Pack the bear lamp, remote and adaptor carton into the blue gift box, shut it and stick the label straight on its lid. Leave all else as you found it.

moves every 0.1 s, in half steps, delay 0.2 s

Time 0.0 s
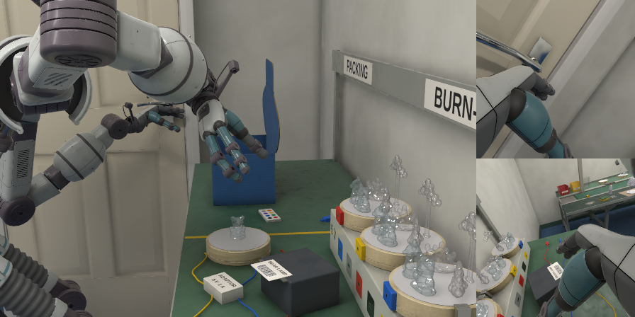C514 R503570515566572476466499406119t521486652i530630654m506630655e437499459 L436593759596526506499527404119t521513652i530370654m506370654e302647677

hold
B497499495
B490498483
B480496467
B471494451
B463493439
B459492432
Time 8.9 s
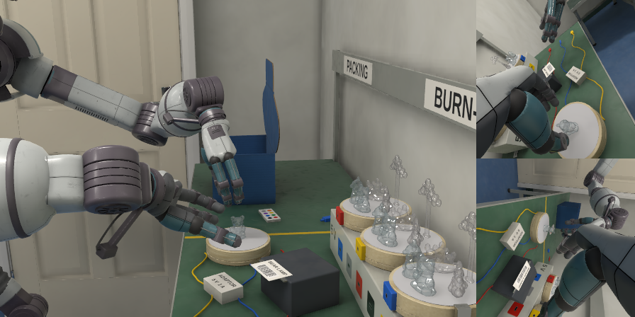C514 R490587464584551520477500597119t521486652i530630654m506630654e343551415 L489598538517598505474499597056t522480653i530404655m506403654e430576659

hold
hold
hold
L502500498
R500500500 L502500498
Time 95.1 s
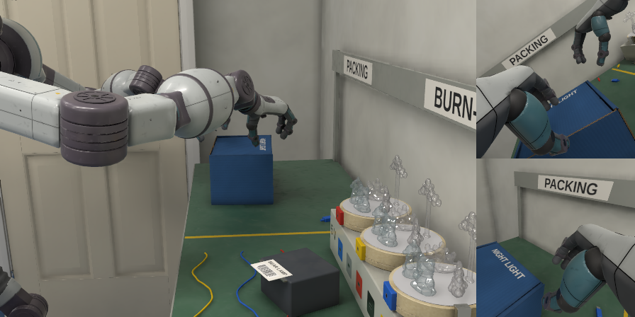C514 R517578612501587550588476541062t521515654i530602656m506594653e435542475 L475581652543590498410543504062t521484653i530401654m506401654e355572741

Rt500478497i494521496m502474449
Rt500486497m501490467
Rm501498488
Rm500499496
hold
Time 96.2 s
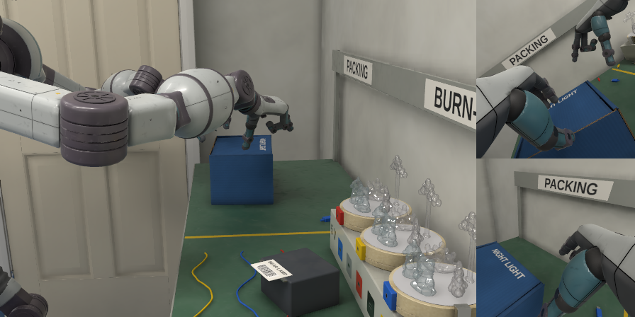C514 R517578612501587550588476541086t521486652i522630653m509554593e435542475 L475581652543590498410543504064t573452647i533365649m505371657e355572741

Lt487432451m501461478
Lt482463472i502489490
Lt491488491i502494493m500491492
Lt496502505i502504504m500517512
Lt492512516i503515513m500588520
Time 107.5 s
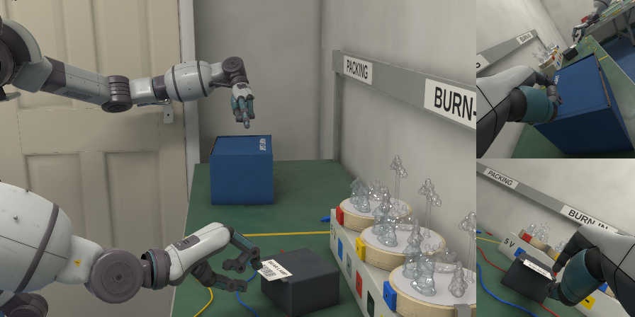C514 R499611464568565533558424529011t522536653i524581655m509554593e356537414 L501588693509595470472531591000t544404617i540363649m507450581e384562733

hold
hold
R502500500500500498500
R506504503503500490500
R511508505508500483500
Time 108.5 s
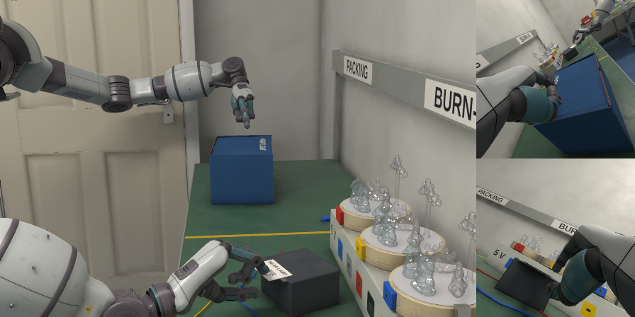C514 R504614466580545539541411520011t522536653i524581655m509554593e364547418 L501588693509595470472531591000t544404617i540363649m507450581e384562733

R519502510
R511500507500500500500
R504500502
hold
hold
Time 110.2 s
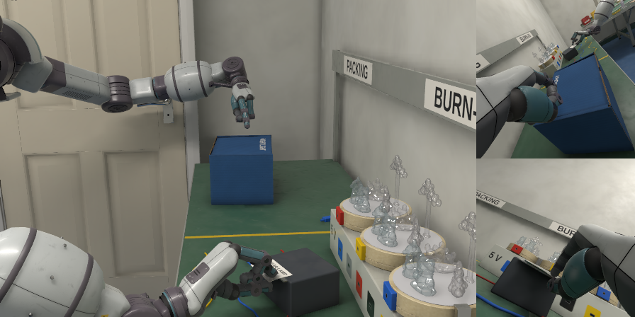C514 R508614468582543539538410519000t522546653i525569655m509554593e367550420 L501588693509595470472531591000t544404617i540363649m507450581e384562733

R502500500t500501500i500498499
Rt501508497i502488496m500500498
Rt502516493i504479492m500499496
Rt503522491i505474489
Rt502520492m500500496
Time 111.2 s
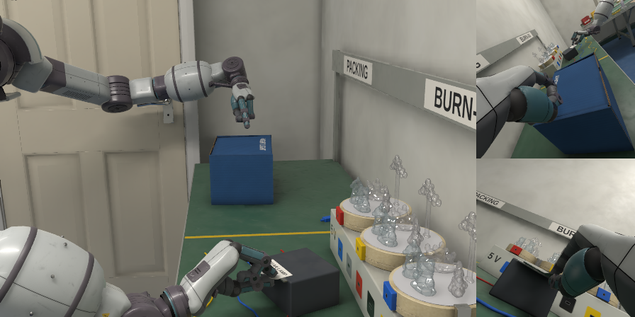C514 R509613468582542539538409518000t522552652i525566655m509554585e367550420 L501588693509595470472531591000t544404617i540363649m507450581e384562733

R498502500m500500497
hold
R496502500m500501498
R490502497
R485500494m500502498
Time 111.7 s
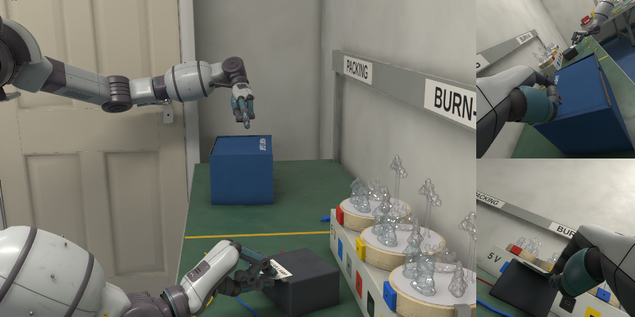C514 R509613468582542539538409518000t522551652i525566655m509555580e367550420 L501588693509595470472531591000t544404617i540363649m507450581e384562733

R479496491500500502500
R473492489497500506500
R470486484495500509500
R468482482495500511500
R468480480495498511500
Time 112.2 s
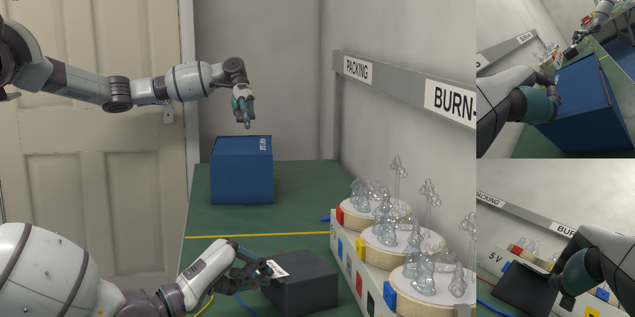C514 R506612468580546538541411520000t522552652i525566655m509556578e364547418 L501589693509595470472531591000t544404617i540363649m507450581e384562733

R481484490495498509500
hold
hold
hold
hold
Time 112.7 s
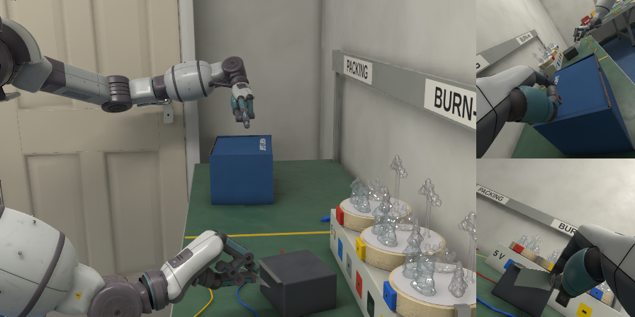C514 R501610465577552537547415523000t521552652i525566655m509556578e358541415 L501588693509595470472531591000t544404617i540363649m507450581e384562733

R499478508500498502500t502514495i504478491
R500456520497494506500t502512496i503480492
R500446546491486511500t502511496i503482493
R501450573486476516500t502511496i503483493
R504454583483472520500t502510496i503484493
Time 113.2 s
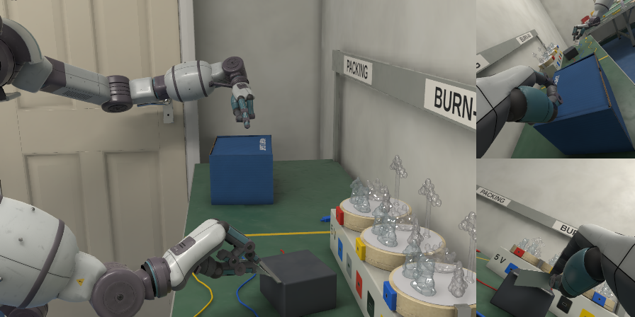C514 R501602472571558540549418530000t521551652i525565655m509556578e357538414 L501588693509595470472531591000t544404617i540363649m507450581e384562733

R504456581483474520500t502510497i503485494
R503462571486478518500t502510497
R502466563488480517500
R503470559488480515500
R504470565490480515500t501509497
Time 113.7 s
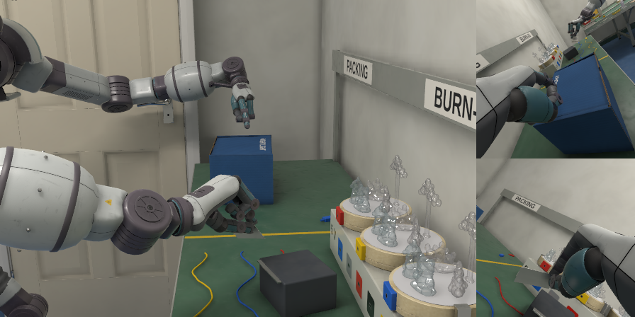C514 R501592491552573544553432551000t522551652i526565655m509556578e361533415 L501588693509595470472531591000t544404617i540363649m507450581e384562733

R504470569490482515500
R501472577490486513500
R498476586493492511500
R494480598497502508500
R492486602502512500500
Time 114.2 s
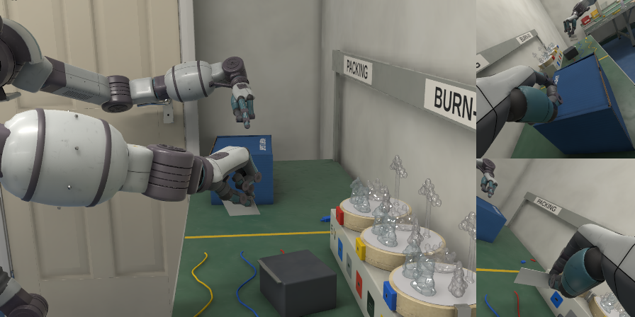C514 R501586509538581544553442562000t522551652i526565655m509556578e372526418 L501588693509595470472531591000t544404617i540363649m507450581e384562733

R489494603506518497500
R488500601509522495500
R488500601509522493500
R488500601509524491500
R487500603509524491500
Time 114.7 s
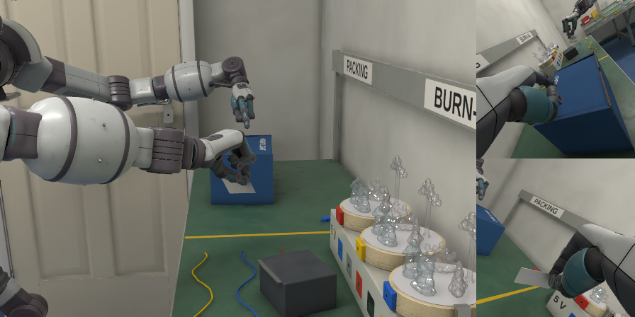C514 R499584535547579541560438550000t522551652i526565655m509556578e381527422 L501588693509595470472531591000t544404617i540363649m507450581e384562733

R487500603509524493500
R489500603509524493500
R489500603509526491500
R487502605509526491500e582560570
R487502605509526493500e587558581
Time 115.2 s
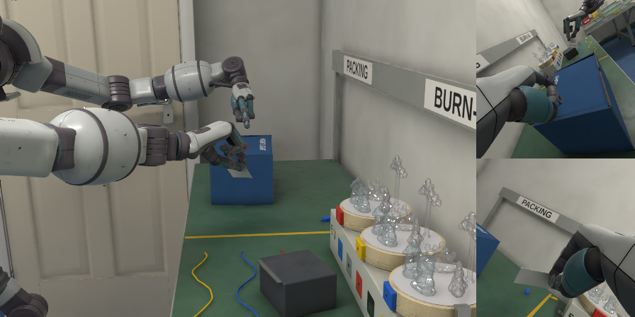C514 R496583562560572535565431531000t522551652i526565655m509556578e397541433 L501588693509595470472531591000t544404617i540363649m507450581e384562733

R489502605509526493500t502509497e589560595
R491504606509526493500e588566607
R491502606507524491500e580568619
R489502605507524493500e573568628
R489500605509526493500e566566639
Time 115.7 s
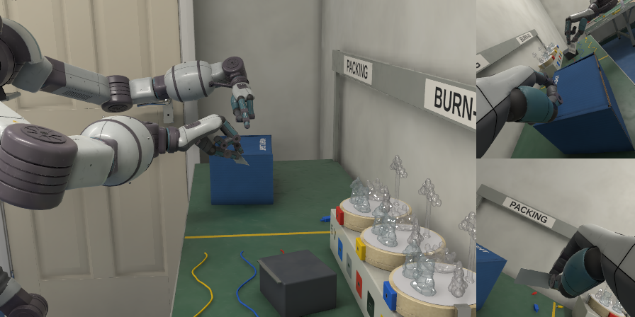C514 R494583592572564525565424508000t522551652i526565655m509556578e420556458 L501588693509595470472531591000t544404617i540363649m507450581e384562733

R489502605509526493500e559562646
R491502606507526493500e548558651
R491504606507526493500e538554656
R493502608507526493500e529546657
R491502608507524493500e519538657
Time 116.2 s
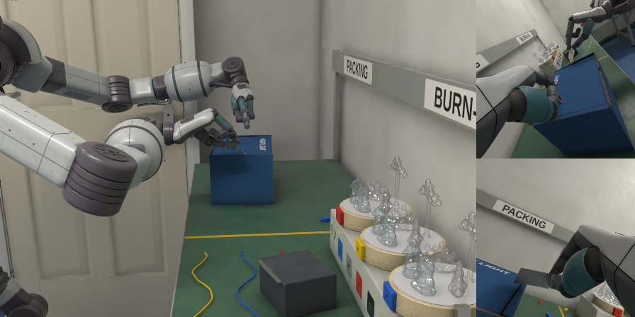C514 R491582616580559514560421490000t522551652i526565655m509556578e433572495 L501588693509595470472531591000t544404617i540363649m507450581e384562733

R491502608507524493500e507534656
R491500606507524493500e483552655
R494504598506522497500e456576644
R501514579505518507500e445578620
R508520553504512519500e457550586
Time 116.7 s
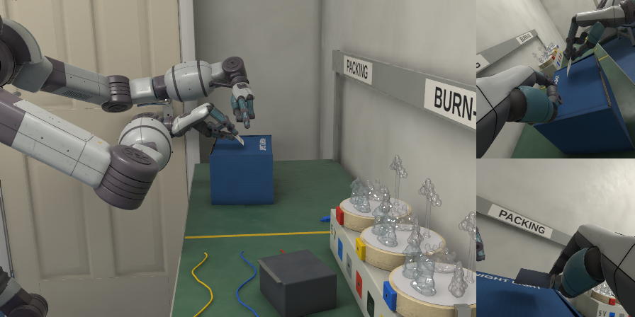C514 R489582643584554500552419472000t522551652i526565655m509556578e432585536 L501588693509595470472531591000t544404617i540363649m507450581e384562733

R515522524503504529500e489508541
R518520504502500534500e519470508
R514516498503498539500e533450496
R508512499503498541500t503509497e534446498
R506508499503500541500e526456501
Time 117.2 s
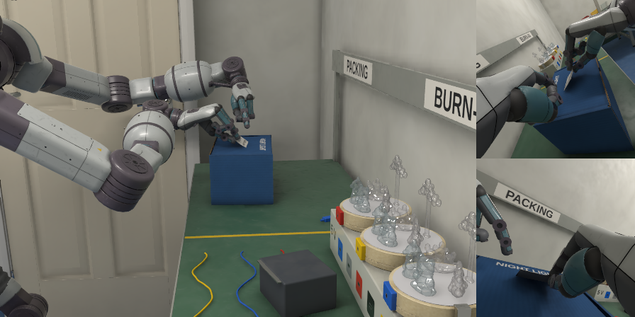C514 R492588650568574498569436467000t522551652i526565655m509556578e430586547 L501588693509595470472531591000t544404617i540363649m507450581e384562733

R508506501501500538500e522462503
R508504501502500536500e522460503
R506504501503500529500e518466500
R502504500502498516500
hold
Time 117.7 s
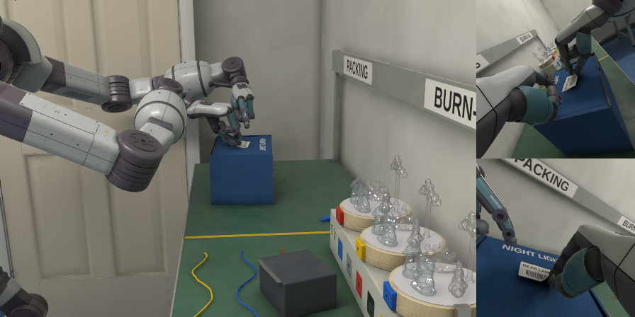C514 R492590650541591499585461465000t522552652i526566655m509556578e436575547 L501588693509595470472531591000t544404617i540363649m507450581e384562733

hold
hold
R502504500498496502500
R502506500500490504500
R502506500500486504500
R502508500500486504500
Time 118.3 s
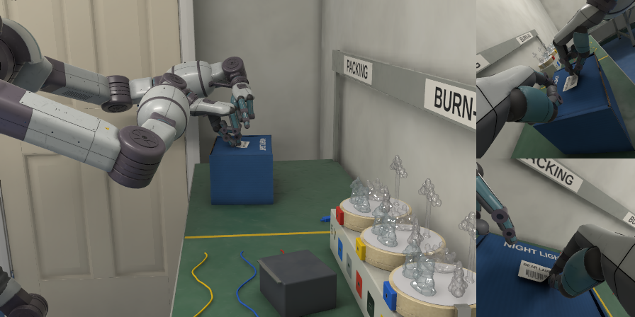C514 R492590650538593500588464468000t522552652i526566655m509556578e437574546 L501588693509595470472531591000t544404617i540363649m507450581e384562733

hold
R502508500500496500500t503507498
hold
R500508500
L500502498
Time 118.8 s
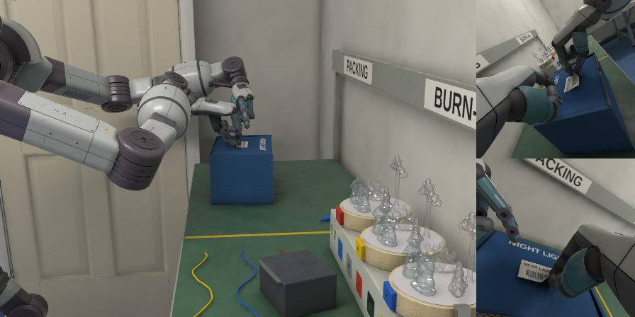C514 R492590650536593503591466475000t522552652i526566655m509556578e437574543 L501588693509595470472531591000t544404617i540363649m507450581e384562733

R500506500 L498506482e496498503
R500506500500502500500 L496510463
L494514449
L495516445
R502506500498500500500 L494520449
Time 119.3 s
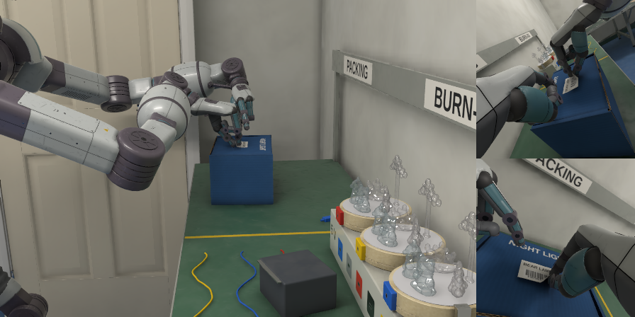C514 R492590650535593503591467474000t523552652i526566655m509556578e437575543 L500590686509595471472531591000t544404617i540363649m507450581e383563733

L495522457
L497528471
R500506502 L500528486
L500524496
L500518500
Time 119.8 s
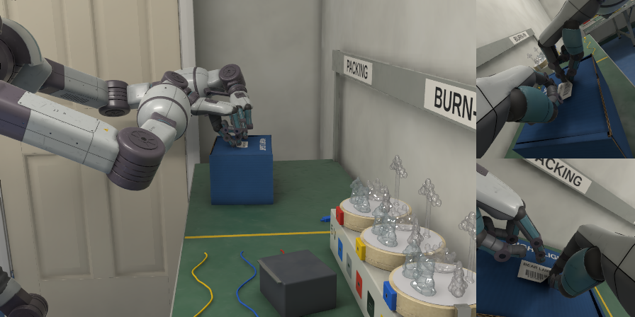C514 R492590650535594503591467474000t523552652i526566655m509556578e437574544 L499595677509595471472531591000t544404617i540363649m507450581e382567732

L500516502
L500516502
Li499502501
hold
Li499505502
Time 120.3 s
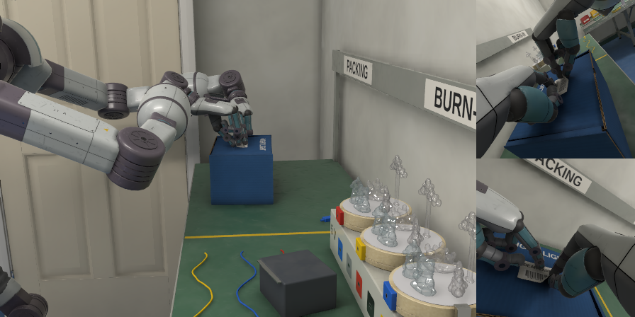C514 R492590650535593502590466474000t523552652i526566655m509556578e437574544 L499599677509595469472532590000t544404617i540361648m507450581e381568731

Li500506502
Rt502505499i501488496
R502504500t501502500i500496499 Li500506502
R502502500t500499500i501500500 L502508500i500507502
R502500500i501500500 Li499507503
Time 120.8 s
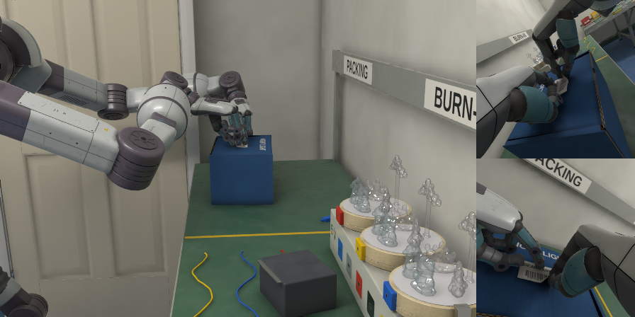C514 R492590650535594502591466474000t522552652i525567656m509556578e437574544 L499599676509594469472533590000t544404617i540361648m507450581e382569731

Rt500498500i500500499 Li499507503
R502498500i499501499 Li499508503
R500496498t500496500i499503500 Li499508503
R491494491t500491501i499509500m500499504e503494490
R482492482498500498500t499485500i499511500m500498509 Li499508503
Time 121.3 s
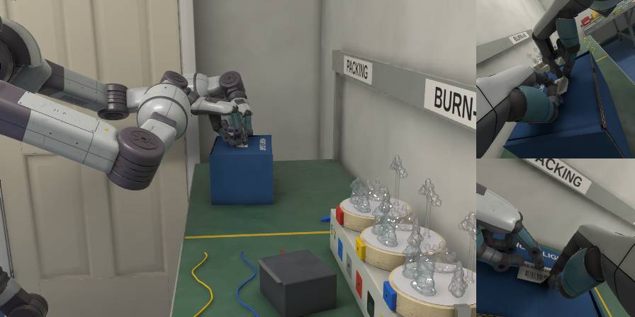C514 R492589650535593502591466474000t523548652i525569655m509556578e437574544 L499599676509594468472533590000t544404617i540362649m507450581e382569731

R479488473496496485500t497482500i498511500m500498509 Li498509504
R480486467491494475500t495479499i498510500m500500507 Li497510504
R482486466490492467500t494483499i498507500m500500506 Li496511504
R486492468488492464500t497489499m500500503e511482455
R489496471486492464500m500500502
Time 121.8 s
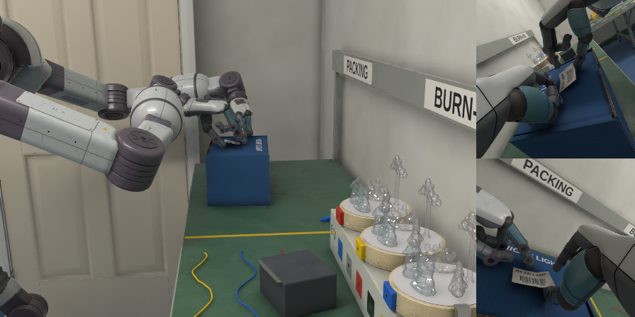C514 R488586643550587499585451479026t521523652i523585655m509554590e438573535 L499599676509594468472533590000t544404617i541362649m507450581e382569731

R491496471486492464500t499499501m500500501 Li497510503
R489498471488492466500t500503501
R489498471488492466500t500505501
R493508473489492471500t500506501e496502463 Li497511504
R494522481491494477500t501506501e485528470 L502510504i497511504
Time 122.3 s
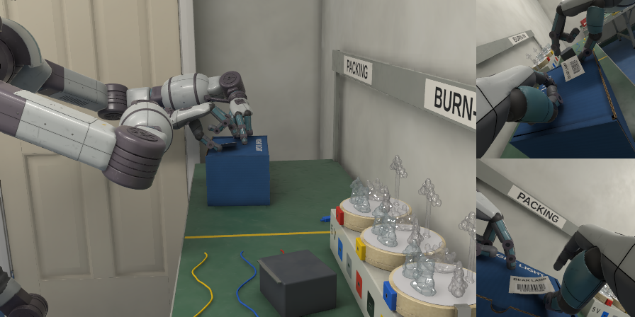C514 R486583635576565496565424492029t520521653i522586655m509554592e441568524 L499599676509594468472533590000t544404617i541363649m507450581e382569731

R497532490496498485500t501505500e476550481 L492510501e489490511
R500532496t501503500e473556491 L482510498i496512504
R506526499498500500500e480538496 L481510508
Rt500493502 L486510518i500511503
Rt499488502 L498510530
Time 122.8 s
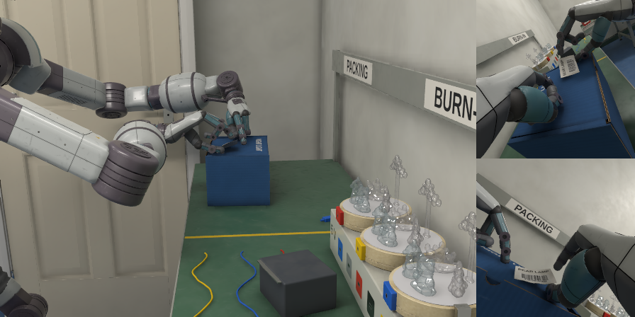C514 R484588632583556496556417497012t522538651i522586655m509554592e436578520 L496598676510594469472533590000t544404617i536364650m507450581e379568733

Rt499486503 L512512532i501510503
Rt499484502 L524510517i501510503
Rt499482503 L529510497i500509503
Rt499481502 L521510478
Rt499479502 L513512463
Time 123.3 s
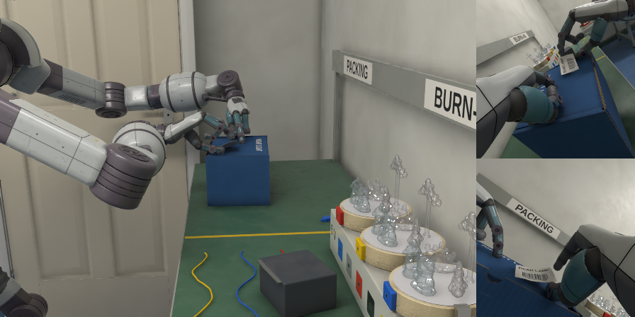C514 R484587632583556496556417497013t522537652i522586655m509554592e436578520 L499598680509594468473533590000t544404617i542368651m507450581e381567732

R508516501t499478502 L505514456
Rt499476502 L502516454
Rt500475502 L495518461i499502501
Rt500474502 L484518470i500501500
Rt500473502 L472518482i501500500e476492517
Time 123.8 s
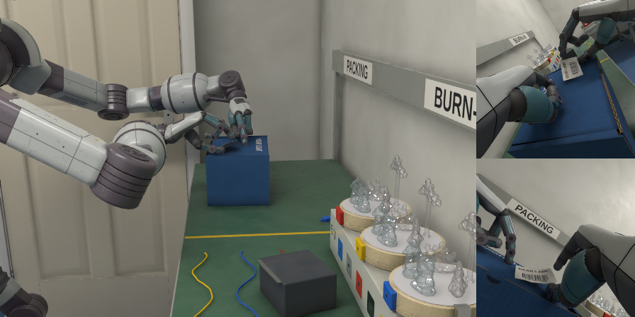C514 R485587632583556496556417497015t521535652i522586655m509554592e436578520 L498598670510594468472534590000t544404617i537370652m507450581e382569731

Rt500472502 L465516494i503499500
Rt500471502 L469514508
L477512521i504501501
Rt499471502 L490510535i503503501
Rt499471502 L499508542
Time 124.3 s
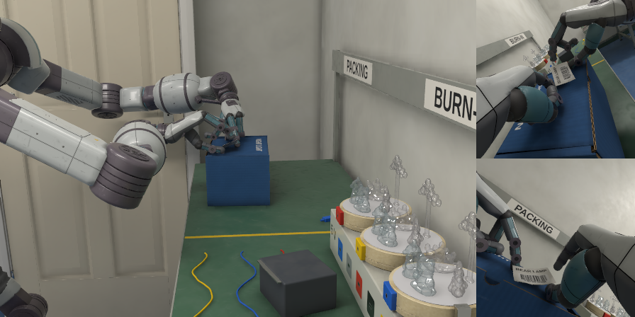C514 R485587632583556496556417497016t522534652i522586655m509554592e436578520 L491599670510595469471533590000t544404617i539362649m507450581e375568735

Rt499470501 L502508547i501506502
Rt499470501 L507506545i500507503
Rt499469501 L516506534i499508503
L525506523i498508503
Rt499468501 L523508513i497508503
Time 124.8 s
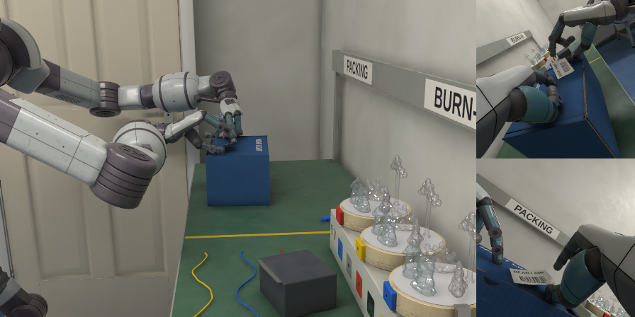C514 R485586632583556496555417497017t522533652i522586655m509554592e436577520 L492599681509595469472532590000t544404617i543362649m507450581e374567736

Li496508503
Rt499467501
Rt499466500 Li495508503
R504520500 L506506503i495509503
R504506500t499466500 L506490503i495509503
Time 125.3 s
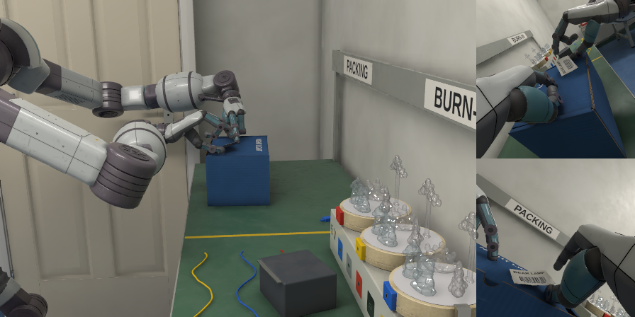C514 R485586632583555496555417497017t522532653i522586655m509554592e436577520 L493599681509595469473532591000t544404617i542362649m507450581e376567734

R500486498500500504500t498465500 L503468504e501478510
R484472486499500512500 L499444510e498468514
R467464470499500522500 L490426515i501497499e496466516
R455466456501500528500t497484500 L484418518i502494498e492466517
R450470450502500532500t498498500 L479422520i502494498
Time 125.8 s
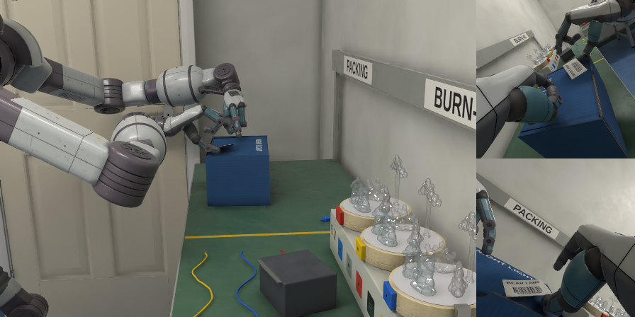C514 R482581629578562496562422497045t521504653i522586655m509554592e437576517 L493588684509595470472531591000t544404617i538370652m507450581e376562737

R450474450502500534500t499507501e496500469 L483434520
R453476454500500532500t500514501e497498475 L488450515
R466484466499502524500t500517501 L495476509
R479490477500502516500t501517500 L500492504
R484494484501500512500t501515499
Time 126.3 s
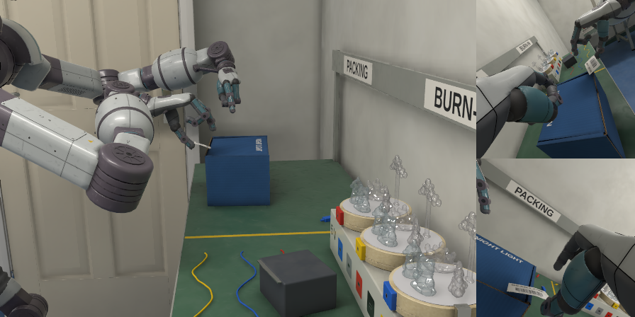C514 R469575617559580497580441496037t520513654i522586655m509554592e435576509 L489573688509595471472531591000t544404617i540364650m507450581e374556740

R486492486501500510500t501512498
R483490490501500510500t501508499e476544513
R483492488501500510500t501505499e441604535
R482496484499500512500e412642558
R481494476498502514500e396646578
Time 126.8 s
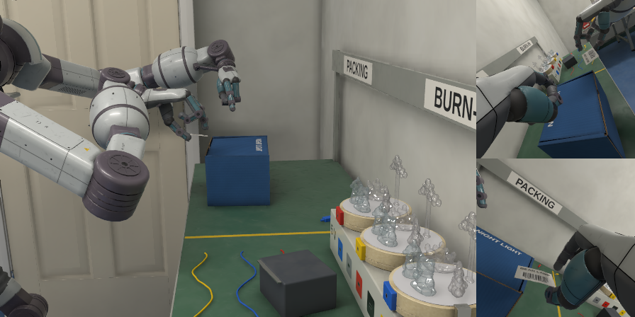C514 R464572613551586498586449496019t521531653i522586655m509554592e429586511 L490573688509595470472531591000t544404617i540364650m507450581e374556740

R479492473500502514500t501499500e390630595
R485498478499502510500e417586573
Rt500498501e462536534
Rt500498501
hold
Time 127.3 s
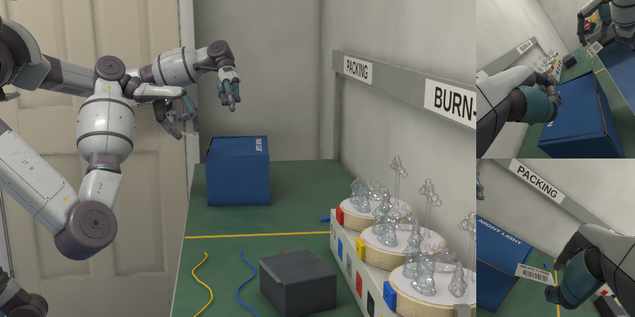C514 R460571609541591498591459496019t522530653i522586655m509554592e408613529 L489573688509595470472531591000t544404617i540364650m507450581e375556740

Rt500498500
hold
hold
hold
R500500500
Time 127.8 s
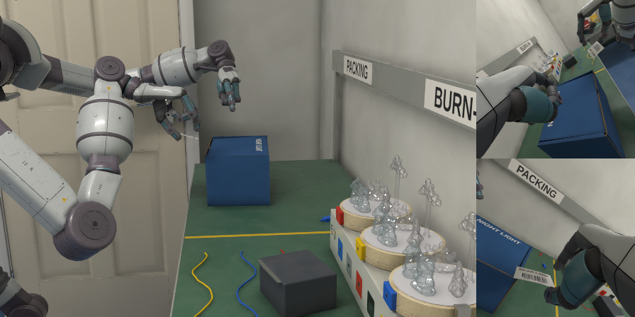C514 R460571609542591497591458496022t522528653i522586655m509554592e408613529 L490573688509595470472531591000t544404617i540364650m507450581e375556740

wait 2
R516504520502502500500
R535508541504504502500
R549512558506506503500t500501500
R555514563506506503500
R557514565506506503500
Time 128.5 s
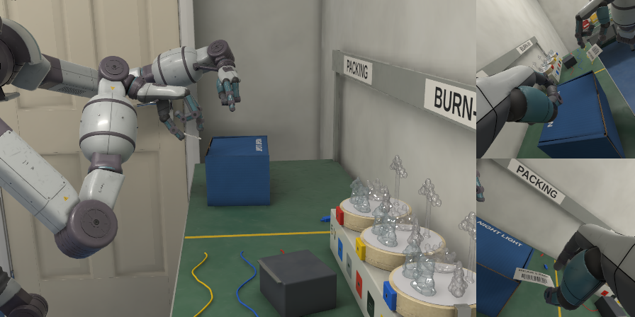C514 R464572614541591498591459493022t521528653i522586655m509554592e409612535 L489573688509595471472531591000t544404617i540364650m507450581e374556740

R557512565506506503500e525472539
R557512565506506501500e548452520
R559512564506506501500t499500500e557440509
R559514566506506503500e557436511
R557512565508506503500e553434514
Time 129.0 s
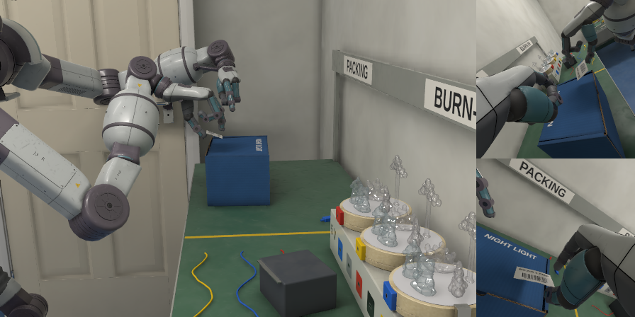C514 R479576631538592500591462486021t522528653i522586655m509554592e418603545 L490573688509595471472531591000t544404617i540364650m507450581e375556740

R549518558507504505500e547438512
R543526547505504507500e540444505
R527534527503502506500e531458492
R511538509503500506500e521476480
R502536498503500506500e506494481
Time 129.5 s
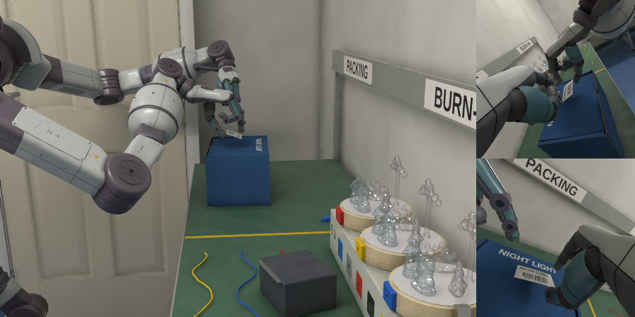C514 R492581646534594501592467480021t521528653i522586655m509554592e429587548 L490573688509595470472531591000t544404617i540364650m507450581e374556740

R500524498t501500500
R500512500
hold
R500502500
hold
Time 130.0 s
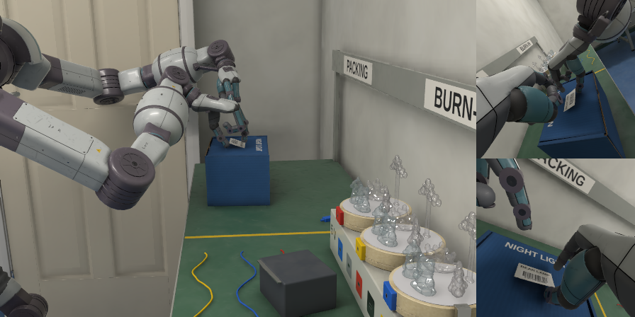C514 R492588647531595502593470479021t521528653i522586655m509554592e430587545 L490573688509595470472531591000t544404617i540364650m507450581e374556740

Rt500499500
hold
R502502498
hold
hold
hold
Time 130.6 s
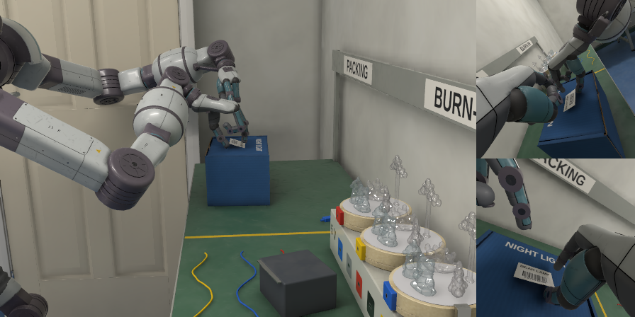C514 R493588646531595503593470479022t522528653i522586655m509554592e430587545 L490573688509595470472531591000t544404617i540364650m507450581e374556740

R500506498 L508518487
R500508498t499500500 L514538471
L521558456
Rt498499501 L526564453
Rt497498501 L526570451
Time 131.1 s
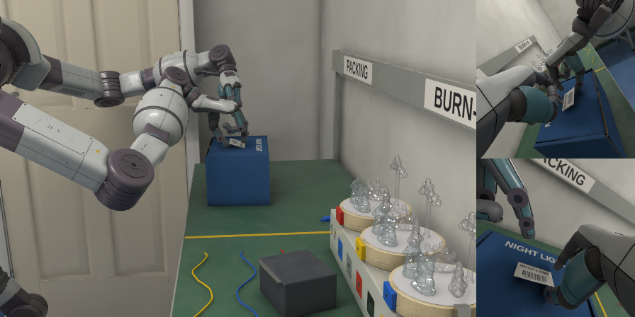C514 R492588646531595503593470479021t523529653i522586655m509554592e429587545 L492579683509595470472531591000t544404617i540364650m507450581e377559738

L523564456e516526482
Rt497498500 L514554471
L506542487
L502530496
Rt496498500 L500524498
